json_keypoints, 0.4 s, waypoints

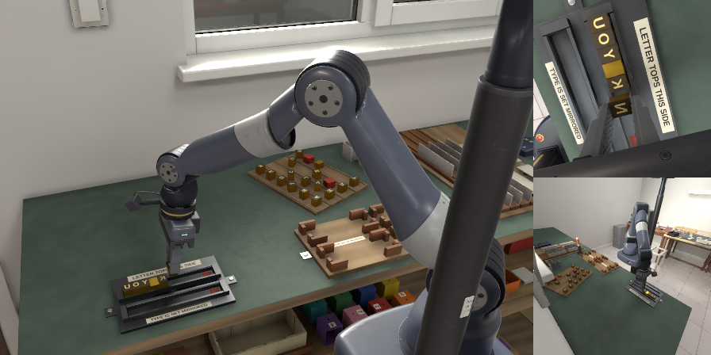R 414 413 64, -1 15 -99, 100 2 -1, 23. Base. Camera -387 526 728, 80 -32 -50, -36 -93 1
{"arm": {"points": [415.9, 395.2, 182.7, 392.9, 412.7, 64.2, 435.9, 413.4, 63.8]}, "base": [0.0, 0.0, 0.000]}

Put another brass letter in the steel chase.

{"arm": {"points": [415.9, 394.7, 176.7, 404.8, 412.6, 58.1, 424.8, 412.9, 58.0]}, "base": [-0.1, -0.2, 0.000]}
